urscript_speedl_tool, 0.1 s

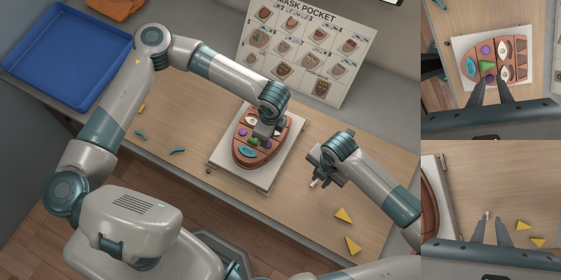R 250 1192 364, 0 100 -1, 71 0 -70, 25. L 90 1136 485, 0 100 0, 51 0 86, 32. Base. Camera 1264, -7 92 39, 100 8 0

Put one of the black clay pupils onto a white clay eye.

speedl(in_tool([-0.004, -0.019, 0.034, 0.00, 0.00, 0.00]), a=5) # right
rq_move(204) # right
speedl(in_tool([0.226, 0.142, -0.044, 0.00, 0.00, 0.00]), a=5) # left
rq_move(192) # left
set_base([0.000, 0.000, 0.00])
